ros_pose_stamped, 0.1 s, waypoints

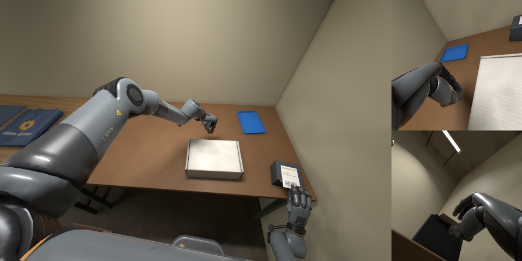R 414 -396 74, 99 -11 -4, 4 0 100, 26, tips 17 26 123, 25 68 124, 6 68 124, -15 68 121. L 670 5 128, -11 -10 -99, -73 69 1, 0, tips 14 -38 122, 24 -47 124, 6 -44 69, -13 -41 62. Base. Head 9 49. Camera 127 12 745, 65 10 -75, 15 -99 0
right_pose: {position: {x: 0.4140, y: -0.3956, z: 0.0740}, orientation: {x: 0.537, y: 0.482, z: 0.462, w: 0.516}}
right_gripper: {position: 0.0260}
right_thumb: {thumb_x: 0.0167, thumb_y: 0.0257, thumb_z: 0.1234}
right_index: {index_x: 0.0254, index_y: 0.0680, index_z: 0.1245}
right_middle: {middle_x: 0.0056, middle_y: 0.0683, middle_z: 0.1243}
right_ring: {ring_x: -0.0145, ring_y: 0.0685, ring_z: 0.1211}
left_pose: {position: {x: 0.6704, y: 0.0053, z: 0.1282}, orientation: {x: 0.395, y: -0.916, z: 0.022, w: 0.069}}
left_gripper: {position: 0.0000}
left_thumb: {thumb_x: 0.0145, thumb_y: -0.0376, thumb_z: 0.1223}
left_index: {index_x: 0.0235, index_y: -0.0475, index_z: 0.1238}
left_middle: {middle_x: 0.0056, middle_y: -0.0439, middle_z: 0.0690}
left_ring: {ring_x: -0.0133, ring_y: -0.0412, ring_z: 0.0616}
base: {forward: 0.0000, left: 0.0000, turn_left: 0.000}
head: {pan: 0.151, tilt: 0.852}

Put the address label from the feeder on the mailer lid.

right_pose: {position: {x: 0.4222, y: -0.3959, z: 0.0742}, orientation: {x: 0.535, y: 0.480, z: 0.465, w: 0.517}}
right_gripper: {position: 0.0267}
right_thumb: {thumb_x: 0.0168, thumb_y: 0.0253, thumb_z: 0.1235}
right_index: {index_x: 0.0254, index_y: 0.0680, index_z: 0.1249}
right_middle: {middle_x: 0.0056, middle_y: 0.0685, middle_z: 0.1247}
right_ring: {ring_x: -0.0148, ring_y: 0.0685, ring_z: 0.1211}
left_pose: {position: {x: 0.6709, y: 0.0052, z: 0.1276}, orientation: {x: 0.395, y: -0.916, z: 0.023, w: 0.066}}
left_thumb: {thumb_x: 0.0150, thumb_y: -0.0397, thumb_z: 0.1218}
left_index: {index_x: 0.0236, index_y: -0.0490, index_z: 0.1240}
left_middle: {middle_x: 0.0056, middle_y: -0.0439, middle_z: 0.0689}
left_ring: {ring_x: -0.0133, ring_y: -0.0412, ring_z: 0.0615}
base: {forward: 0.0003, left: 0.0000, turn_left: 0.000}
head: {pan: 0.160, tilt: 0.851}
